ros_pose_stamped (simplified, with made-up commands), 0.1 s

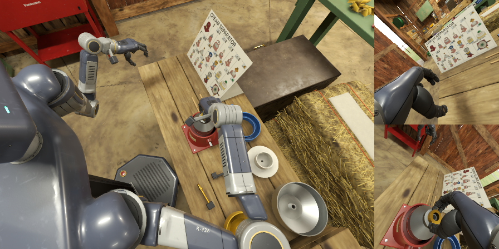R 474 -54 230, 0 -1 -100, 41 91 -1, 29, tips 16 25 124, 24 69 125, 6 70 125, -10 41 56, -22 41 51. L 422 398 218, 26 0 -96, -96 0 -26, 60, tips 15 -9 124, 23 -84 126, 7 -84 125, -10 -40 66, -21 -39 59. Base. Camera 229 -263 864, 23 32 -92, 80 -60 -1
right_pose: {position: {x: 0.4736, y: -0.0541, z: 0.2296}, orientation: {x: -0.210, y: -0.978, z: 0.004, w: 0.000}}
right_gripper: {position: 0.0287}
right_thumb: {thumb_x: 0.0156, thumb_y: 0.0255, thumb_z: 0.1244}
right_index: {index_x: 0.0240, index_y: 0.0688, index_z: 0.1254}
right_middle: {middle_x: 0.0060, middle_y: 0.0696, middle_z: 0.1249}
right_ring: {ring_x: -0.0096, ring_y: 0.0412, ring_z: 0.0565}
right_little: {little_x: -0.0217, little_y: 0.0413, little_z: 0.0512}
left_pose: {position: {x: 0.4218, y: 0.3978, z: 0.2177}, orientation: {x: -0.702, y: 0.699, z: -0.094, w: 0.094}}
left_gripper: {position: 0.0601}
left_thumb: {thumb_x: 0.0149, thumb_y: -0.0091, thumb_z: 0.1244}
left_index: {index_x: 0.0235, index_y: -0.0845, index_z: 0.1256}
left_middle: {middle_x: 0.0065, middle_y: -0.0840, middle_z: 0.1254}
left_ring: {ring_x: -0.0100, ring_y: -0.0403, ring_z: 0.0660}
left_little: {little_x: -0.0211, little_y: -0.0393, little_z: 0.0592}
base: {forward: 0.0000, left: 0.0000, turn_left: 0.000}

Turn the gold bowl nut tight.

right_pose: {position: {x: 0.4758, y: -0.0555, z: 0.2301}, orientation: {x: -0.360, y: -0.933, z: 0.004, w: -0.003}}
right_gripper: {position: 0.0141}
right_thumb: {thumb_x: 0.0160, thumb_y: 0.0394, thumb_z: 0.1212}
right_index: {index_x: 0.0230, index_y: 0.0631, index_z: 0.1242}
right_middle: {middle_x: 0.0057, middle_y: 0.0625, middle_z: 0.1225}
right_ring: {ring_x: -0.0106, ring_y: 0.0432, ring_z: 0.0555}
right_little: {little_x: -0.0214, little_y: 0.0415, little_z: 0.0508}
left_pose: {position: {x: 0.4223, y: 0.3981, z: 0.2175}, orientation: {x: -0.702, y: 0.699, z: -0.094, w: 0.094}}
left_gripper: {position: 0.0605}
left_thumb: {thumb_x: 0.0150, thumb_y: -0.0092, thumb_z: 0.1244}
left_index: {index_x: 0.0235, index_y: -0.0846, index_z: 0.1256}
left_middle: {middle_x: 0.0065, middle_y: -0.0842, middle_z: 0.1254}
left_ring: {ring_x: -0.0101, ring_y: -0.0403, ring_z: 0.0662}
left_little: {little_x: -0.0215, little_y: -0.0393, little_z: 0.0585}
base: {forward: 0.0001, left: 0.0000, turn_left: 0.000}
